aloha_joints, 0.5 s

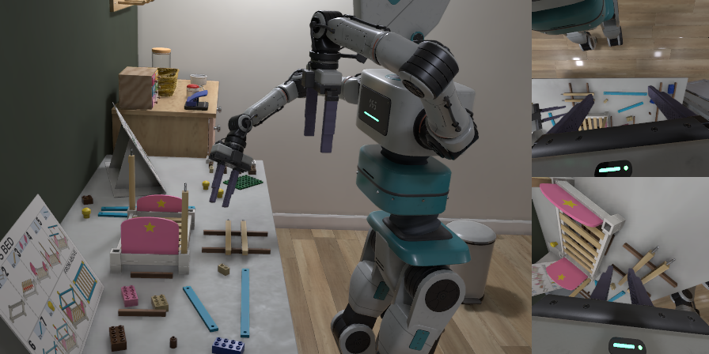R joints 82 65 -105 99 -74 38 95, 512 -232 111, 30 51 -81, -89 -17 -43, 35. L joints 134 40 -98 111 129 -97 71, 340 152 418, 0 0 -100, 0 100 0, 128. Torso joints 389. Base. Camera 741 1402 772, -21 -92 -33, -98 20 6
[2.345, 0.706, -1.714, 1.943, 2.250, -1.700, 1.240, 1.00, 1.433, 1.131, -1.824, 1.732, -1.298, 0.655, 1.662, 0.27, 0.389, 0.000, 0.000, 0.000]

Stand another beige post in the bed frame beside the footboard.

[2.345, 0.706, -1.714, 1.944, 2.250, -1.701, 1.240, 1.00, 1.292, 1.141, -1.794, 1.685, -1.018, 0.689, 1.669, 0.27, 0.389, 0.000, 0.000, 0.000]
